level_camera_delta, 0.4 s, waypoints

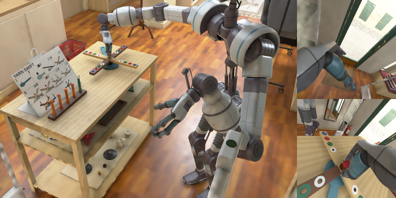R -287 1076 1983, 0 100 -5, 18 -5 -98, 25, tips 21 27 153, 22 89 155, 9 55 82. L 41 799 913, -82 57 12, 8 -10 99, 119, tips 21 14 152, 30 -130 154, 6 -130 154. Base. Camera 1182, 1 61 80, 100 -1 0

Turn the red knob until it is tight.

R500500498501429499501t501500500i500500499m500500510 L500500500500500500500t500500500i500500500m500500500 B500500500
